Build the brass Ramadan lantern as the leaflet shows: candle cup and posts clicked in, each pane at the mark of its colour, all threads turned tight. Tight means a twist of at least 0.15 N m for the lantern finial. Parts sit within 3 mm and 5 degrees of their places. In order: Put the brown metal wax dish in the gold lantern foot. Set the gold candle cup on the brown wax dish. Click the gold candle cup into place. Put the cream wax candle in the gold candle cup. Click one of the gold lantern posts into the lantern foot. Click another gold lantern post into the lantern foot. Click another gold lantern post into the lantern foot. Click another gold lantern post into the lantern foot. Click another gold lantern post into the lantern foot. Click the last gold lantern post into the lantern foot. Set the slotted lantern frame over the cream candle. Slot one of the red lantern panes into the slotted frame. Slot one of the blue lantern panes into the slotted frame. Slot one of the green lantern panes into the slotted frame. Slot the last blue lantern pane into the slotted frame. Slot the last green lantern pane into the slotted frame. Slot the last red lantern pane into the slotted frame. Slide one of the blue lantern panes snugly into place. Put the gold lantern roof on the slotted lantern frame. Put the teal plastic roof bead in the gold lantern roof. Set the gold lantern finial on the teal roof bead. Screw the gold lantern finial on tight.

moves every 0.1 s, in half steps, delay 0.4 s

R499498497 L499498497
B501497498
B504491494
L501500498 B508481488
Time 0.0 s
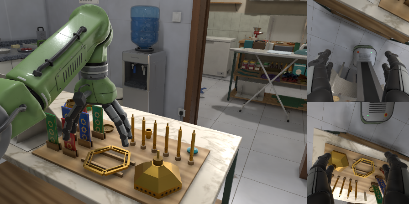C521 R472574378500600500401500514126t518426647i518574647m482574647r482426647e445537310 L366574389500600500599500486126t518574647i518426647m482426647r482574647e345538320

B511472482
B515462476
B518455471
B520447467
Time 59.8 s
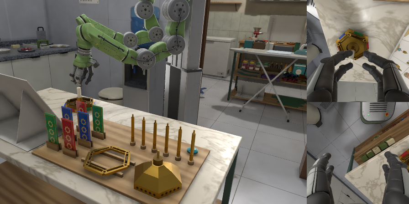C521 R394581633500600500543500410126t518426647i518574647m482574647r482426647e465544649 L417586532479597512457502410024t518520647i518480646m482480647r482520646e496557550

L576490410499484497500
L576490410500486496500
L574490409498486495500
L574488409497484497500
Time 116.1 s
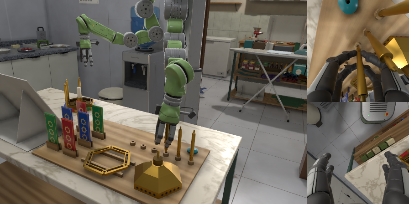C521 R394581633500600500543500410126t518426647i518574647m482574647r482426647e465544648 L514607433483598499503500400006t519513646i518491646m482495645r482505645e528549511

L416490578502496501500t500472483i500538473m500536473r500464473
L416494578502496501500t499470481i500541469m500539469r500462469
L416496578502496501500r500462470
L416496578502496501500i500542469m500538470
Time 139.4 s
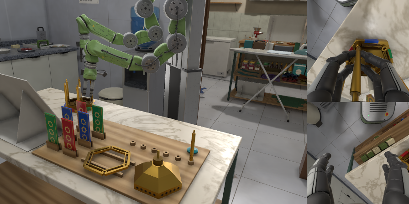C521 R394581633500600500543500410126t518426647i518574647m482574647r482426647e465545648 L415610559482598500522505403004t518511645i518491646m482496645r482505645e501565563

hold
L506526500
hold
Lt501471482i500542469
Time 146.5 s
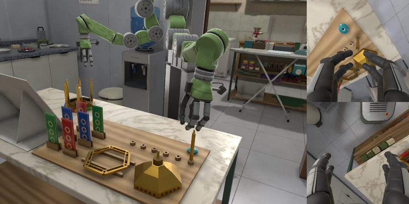C521 R394581633500600500543500410126t518426647i518574647m482574647r482426647e465545648 L536585420483598495529500404024t518520647i518480646m482480647r482520647e538533500

L498520504
L498546504
L499568502
L501582503
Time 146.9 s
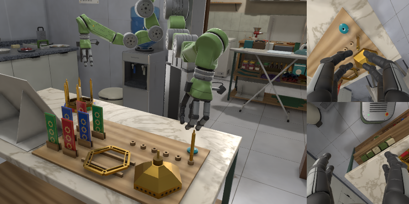C521 R395581633500600500543500410126t518426647i518574647m482574647r482426647e465545648 L536585420483598495529500404024t518520647i518480646m482480647r482520647e538534500

L501580503
L501570503
L501556503
L501538503
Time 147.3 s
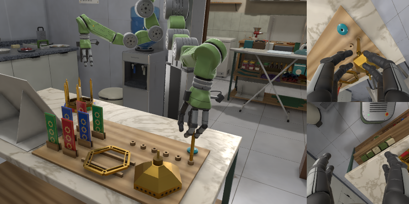C521 R394581633500600500543500410126t518426647i518574647m482574647r482426647e465545648 L536596420483599496529501404024t518520647i518480646m482480647r482520647e537539500

L501522503
L501510503
hold
hold
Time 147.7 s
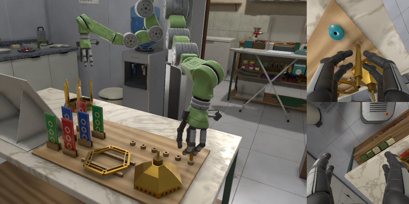C521 R395581633500600500543500410126t518426647i518574647m482574647r482426647e465545648 L536610420483598496528501404024t518520647i518480646m482480647r482520647e537542500

L501496503t500496500i500502501m500503500r500497500
Lt500494500i500504501m500505500r500495500
Lt500494500i500505500m500505500r500495500
Lt500494500i500506500m500506500r500495500
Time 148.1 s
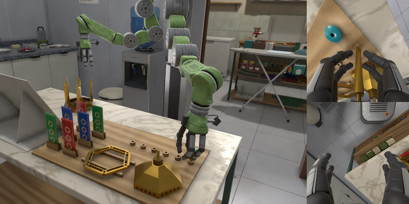C521 R394581633500600500543500410126t518426647i518574647m482574647r482426647e465545648 L536612420483598495529500404024t518520647i518480646m482480647r482520647e537543500

Lt500494500i500506500m500506500r500495500
Lt500494500i500506500m500506500r500495500
Lt500499500i500501500m500506500r500495500
Lm500506500r500495500
Li500501499m500505500r500494500
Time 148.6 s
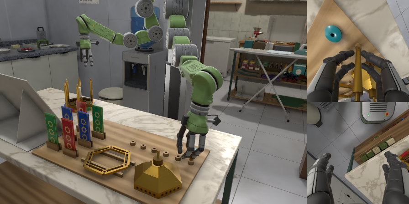C521 R394581633500600500543500410126t518426647i518574647m482574647r482426647e465545648 L536612420483598495529500404011t518512647i518485647m482486647r482514647e537543500

Lt500496498i500505498m500502499r500498499
Lt500484493i500522490m500518490r500483490
Lt501473485i500537478m500533477r500468478
Lt501467478i500545467m500541467r500460468
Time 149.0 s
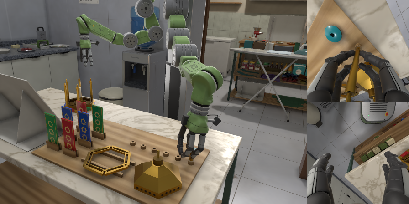C521 R394581633500600500543500410126t518426647i518574647m482574647r482426647e465545648 L536612420483598495529500404010t518511648i518486648m482493647r482508647e537543500

hold
Lm500539468
Lt499469480r500461470
hold
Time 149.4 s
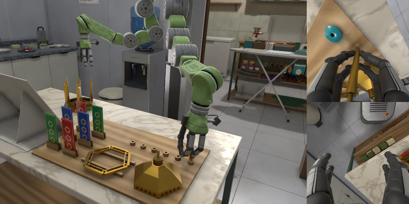C521 R394581633500600500543500410126t518426647i518574647m482574647r482426647e465545648 L536612420483598495529500404005t518509647i518488647m482496645r482505645e537543500

L501494503
L501474503
L498454506
L485450522
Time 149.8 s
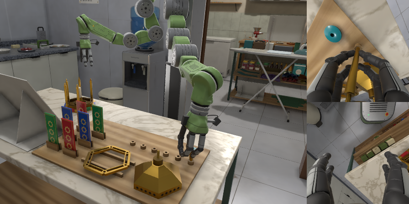C521 R394581633500600500543500410126t518426647i518574647m482574647r482426647e465545648 L536612420483598495529500404005t518508646i518488647m482496645r482505645e537543500

L466458540
L445470560
L431478574
L423488583502502501500
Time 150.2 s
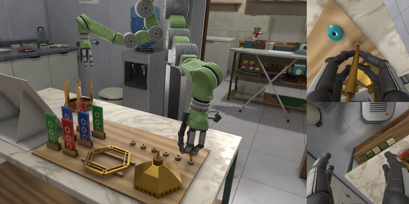C521 R395581633500600500543500410126t518426647i518574647m482574647r482426647e465545648 L535606421483598495529500404005t518508646i518488647m482496645r482505645e537543502

L420492584
L423494583
L424494581504502502500
L423496583
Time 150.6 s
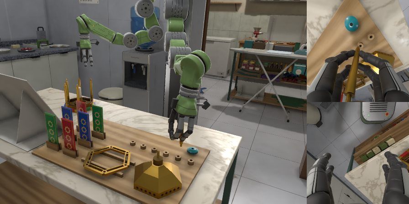C521 R394581633500600500543500410126t518426647i518574647m482574647r482426647e465545648 L523601433484598494529499404005t518508646i518488647m482496645r482505645e531550516

L421496582
L423496583502502501500
L423496583
L423498583
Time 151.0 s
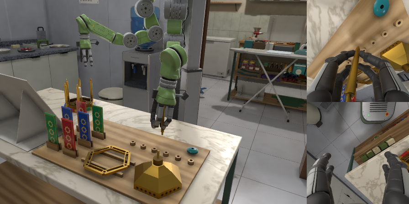C521 R394581633500600500543500410126t518426647i518574647m482574647r482426647e465545648 L507599450483598495528499404005t518508646i518488647m482496645r482505645e526556530

L423496583502502501500
L424496581
L423496583
L423496583
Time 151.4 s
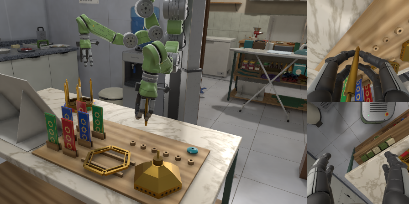C521 R394581633500600500543500410126t518426647i518574647m482574647r482426647e465545648 L491599467483598495527499404005t518508646i518488647m482496645r482505645e523559542

L424496581502502501500
L424496581
L424496581
L424496581501502503500
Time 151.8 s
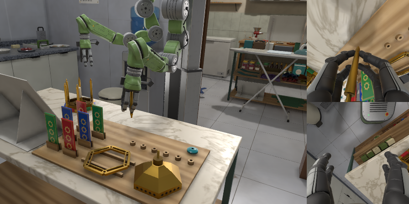C521 R394581633500600500543500410126t518426647i518574647m482574647r482426647e465545648 L475598484484599495526499404005t518508646i518488647m482496645r482505645e522561551

L424494581
L424496581502502501500
L424496581
L424496581
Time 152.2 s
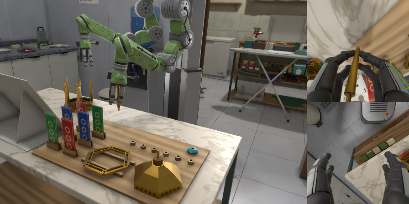C521 R394581633500600500543500410126t518426647i518574647m482574647r482426647e465545648 L459597500484599495525500403005t518508646i518488647m482496645r482505645e520563555

L424496581501502503500
L425498579
L425502579
L431508574502502501500
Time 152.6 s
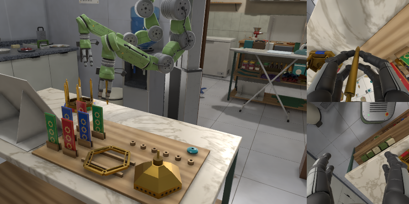C521 R394581633500600500543500410126t518426647i518574647m482574647r482426647e465545648 L442597517484599495524500403005t518508646i518488647m482496645r482505645e514563556

L439514564
L462522541
L484526519
L498522504
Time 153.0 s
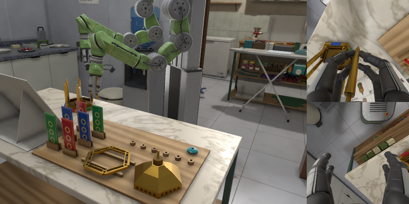C521 R394581633500600500543500410126t518426647i518574647m482574647r482426647e465545648 L426597534483599496524500403005t518508646i518488647m482496645r482505645e505563557

L500512500
hold
Lt501470481i499545467
hold
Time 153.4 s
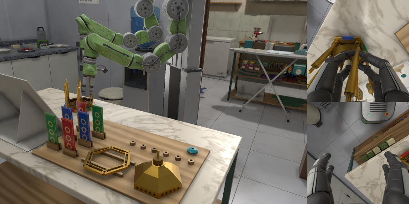C521 R394581633500600500543500410126t518426647i518574647m482574647r482426647e465545648 L419602541484599496523500403005t518508646i518488647m482496645r482505645e502564558

hold
hold
hold
L505500498
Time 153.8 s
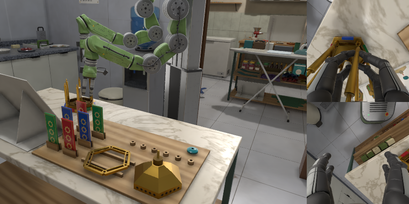C521 R394581633500600500543500410126t518426647i518574647m482574647r482426647e465545648 L419603541483599496523500403005t518508646i518488647m482496645r482505645e502565558

hold
hold
hold
L503500497507500503500
L505504493515500506500
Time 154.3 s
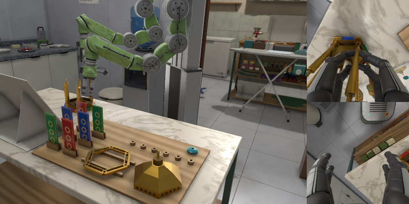C521 R394581633500600500543500410126t518426647i518574647m482574647r482426647e465545648 L419603541483599496523500403005t518508646i518488647m482496645r482505645e502565558

L505510493
L503514497506500502500
L502516501
L502518501
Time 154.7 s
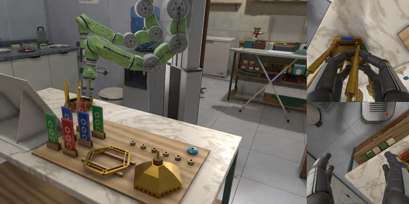C521 R394581633500600500543500410126t518426647i518574647m482574647r482426647e465545648 L420603541482598500523504403005t518508646i518488647m482496645r482505645e503565557

L501520503
L502518501
L503512499
L503504499499500502500
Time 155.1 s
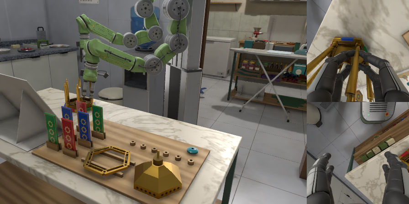C521 R394581633500600500543500410126t518426647i518574647m482574647r482426647e465545648 L420607540480598504523508403005t518508646i518488647m482496645r482505645e504567557

hold
hold
L504510500
L504518500
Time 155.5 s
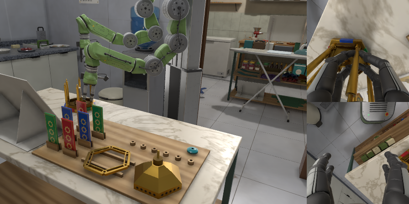C521 R394581633500600500543500410126t518426647i518574647m482574647r482426647e465545648 L420610540480598504523508403005t518508646i518488647m482496645r482505645e504567557

L506524500
L506528500
L507528499t500469480i500544469
hold
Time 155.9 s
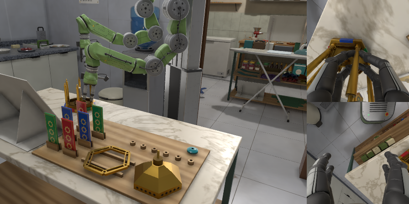C521 R394581633500600500543500410126t518426647i518574647m482574647r482426647e465545648 L420610540479598503523508403005t518508646i518488646m482496645r482505645e505568557

hold
L506526500
L506522500
L504506500
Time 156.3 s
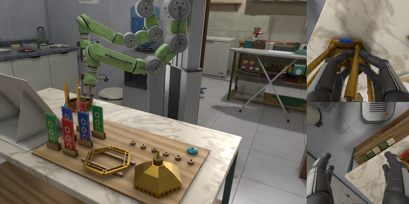C521 R395581633500600500543500410126t518426647i518574647m482574647r482426647e465545648 L420611540479598503523508403004t518507645i518487646m482496645r482505645e505568557

L503492499
L503490499
hold
hold
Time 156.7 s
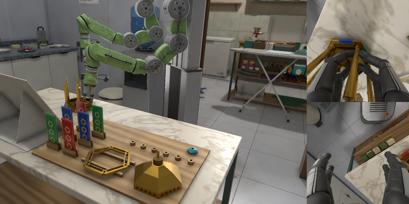C521 R395581633500600500543500410126t518426647i518574647m482574647r482426647e465545648 L420611540480598504523508403004t518507645i518487646m482496645r482505645e504568557

L503490499t500477486i500537478m500531478r500469479
L503490499t500492496i500514494m500512494r500488494
Lt500501500i500499500m500499500r500500501
Lt500501500r500501500
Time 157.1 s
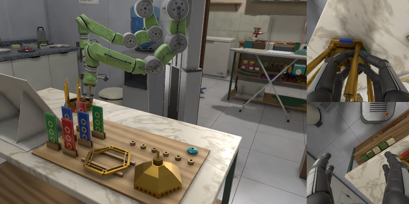C521 R394581633500600500543500410126t518426647i518574647m482574647r482426647e465545648 L420610540480598503523508403005t518507645i518487647m482496645r482505645e505568557

Lt500501500i500499500m500499500r500501500
L502492501t500502499i500499499m500499499r500502499
L502472501t500506500i500496499m500494500r500506500
L502446501t500509501i500492499m500488501r500511501
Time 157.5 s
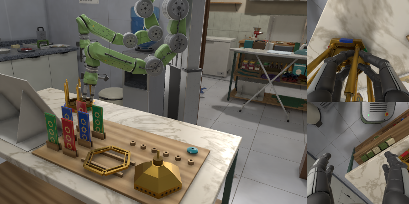C521 R394581633500600500543500410126t518426647i518574647m482574647r482426647e465545648 L420609540480598503523508403010t518509646i518484648m482493646r482507646e505567557

L502418501t500508501i500494500m500488501r500510501
L503398499i500499500r500507501
L505388498501502498500t500503500i500502500
L511390494m500498500r500502500
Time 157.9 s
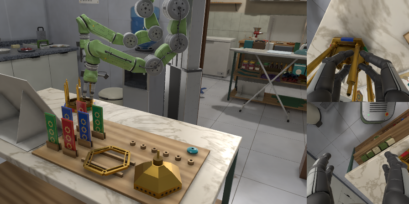C521 R394581633500600500543500410126t518426647i518574647m482574647r482426647e465545648 L420604540479598503523508403019t518515646i518480647m482488646r482513646e504566557

L529410477499506497500r500502500
L550436458500512496500
L569474437500516494500
L578506424499518493500
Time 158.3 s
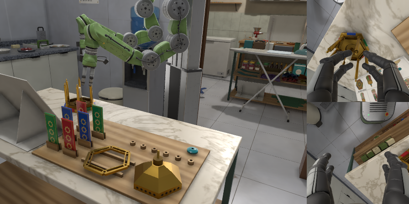C521 R394581633500600500543500410126t518426647i518574647m482574647r482426647e465545648 L421582540480598504522508403026t518520646i518479647m482480647r482520647e499556556

L579524418499518493500
L575528416498518495500
L573528415498518495500
L570528414496518494500
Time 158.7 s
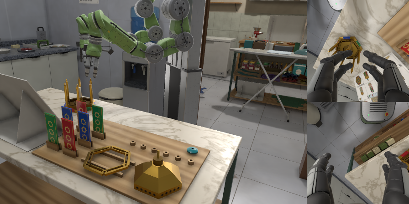C521 R394581633500600500543500410126t518426647i518574647m482574647r482426647e465545648 L433575528483598505512507401026t518521646i518479647m482479647r482521647e506549553

L567528411496518494500
L564528407496520494500
L558526405496520494500
L554526403496518494500
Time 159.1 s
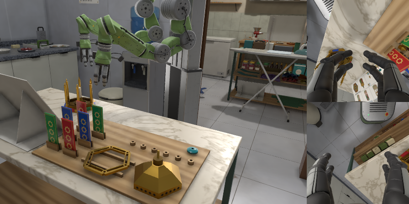C521 R394581633500600500543500410126t518426647i518574647m482574647r482426647e465545648 L448580510487599506499506400026t518521646i518479647m482479647r482521647e512549550

L551528400496518494500
L548528399495518496500
L543526399493518495500
L540526397493518495500
